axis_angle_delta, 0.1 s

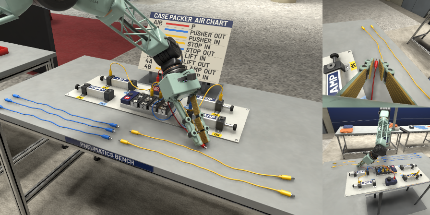R 866 -562 28, -39 -59 -71, -84 54 0, 21. Camera 128 -725 567, 80 34 -49, 41 -91 3

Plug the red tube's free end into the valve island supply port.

position: 0.0 0.0 0.0; rotation: 0.36 -0.91 -0.19 0.1; gripper: 0.0
